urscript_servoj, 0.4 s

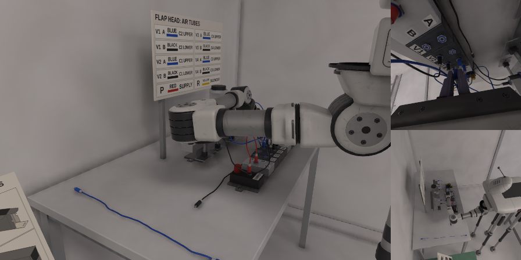R joints -11 83 89 106 87 55 -166, 563 -463 970, -18 -61 -77, 96 -28 -1, 11. Torso joints 690. Base. Camera 256 586 1300, 48 -83 -28, -86 -50 1
servoj([-0.1948, 1.4486, 1.5494, 1.8499, 1.5187, 0.9518, -2.8961])
rq_move(231)
set_torso([0.690])
set_base([0.000, 0.000, 0.0000])

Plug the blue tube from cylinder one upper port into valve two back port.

servoj([-0.1977, 1.4318, 1.5746, 1.8505, 1.5427, 0.9331, -2.8924])
rq_move(255)
